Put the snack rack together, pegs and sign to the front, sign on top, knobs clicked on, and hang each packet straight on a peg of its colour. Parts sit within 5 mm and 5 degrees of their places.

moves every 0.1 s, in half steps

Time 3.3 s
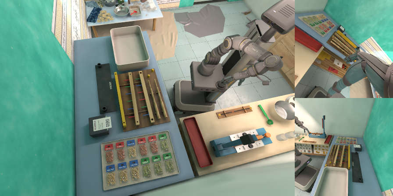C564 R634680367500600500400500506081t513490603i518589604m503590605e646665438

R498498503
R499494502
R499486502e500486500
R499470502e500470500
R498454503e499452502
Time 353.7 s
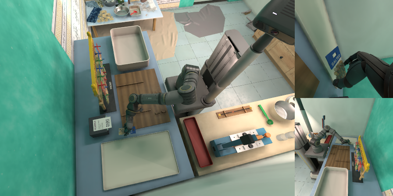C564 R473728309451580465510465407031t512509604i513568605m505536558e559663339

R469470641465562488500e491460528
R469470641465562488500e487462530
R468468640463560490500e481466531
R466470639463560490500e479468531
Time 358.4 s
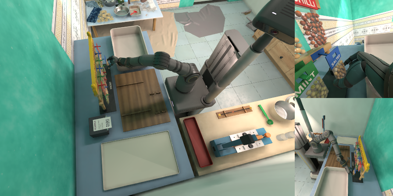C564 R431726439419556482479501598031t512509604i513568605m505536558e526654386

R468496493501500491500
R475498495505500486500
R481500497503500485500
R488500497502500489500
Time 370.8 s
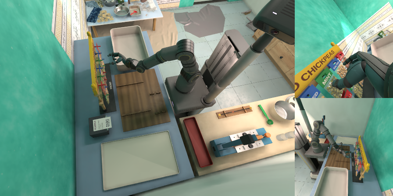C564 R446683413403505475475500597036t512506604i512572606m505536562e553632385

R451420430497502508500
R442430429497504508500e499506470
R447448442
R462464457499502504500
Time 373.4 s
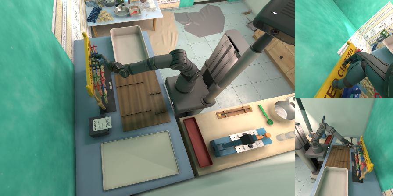C564 R424671397403500477477500597036t512506604i513572605m505536562e545639376

R515500506
R515498506i500501500
R514498505i500500501
R517498504i500499501
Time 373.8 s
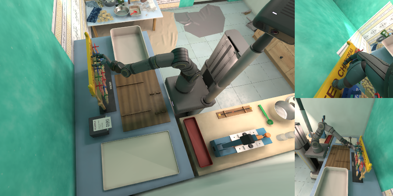C564 R427670398403500477477500597037t512506604i513574605m505536562e547637377

R523500506
R533500508
R535500509
R530500509
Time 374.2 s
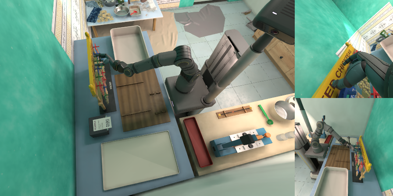C564 R431671399403500477477500597036t513506604i513572606m505536562e550635379

R518500505
hold
hold
hold
hold
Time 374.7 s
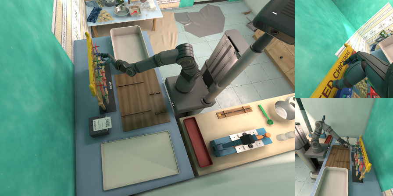C564 R433671400403500477477500597036t513506604i513572606m505536562e552634380

hold
hold
R501500503
hold
hold
R499498502
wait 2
R512504493503496492500t500494500i500507500
R527510485506492480500t500488500i500512499
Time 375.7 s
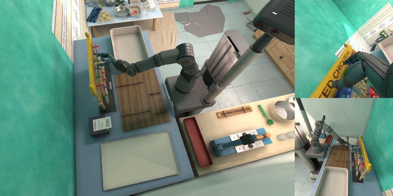C564 R434671399403502476476500597041t513503605i512577606m505536562e552633380

R552520473511486462500t500485499i500515498
R572532465517480446500
R582552464523472438500
R583568470526466438500
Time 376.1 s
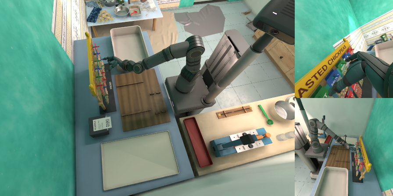C564 R446677394411531468466499594060t512490603i512589604m505536562e564628387

R577578480527462439500
R569578484525464445500
R553564490520470456500
R536546490514478469500
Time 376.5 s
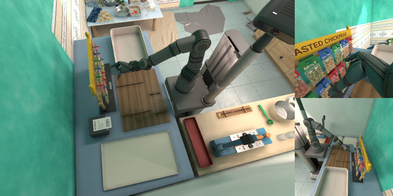C564 R457690391431559459449499586060t513490603i512589604m505536562e572626395

R518526495508488481500
R508514498504494491500
hold
hold
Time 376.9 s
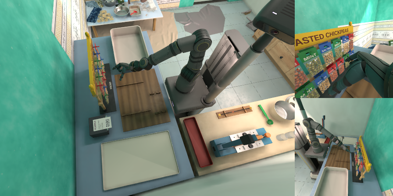C564 R459693391436564458445500584060t513490603i512589604m505536562e573626396

R499500502
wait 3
R494504513500504500500t500505501i500495501
R485510529500508500500t500510501i500489501
R471522557500518500500t500514501i500489501
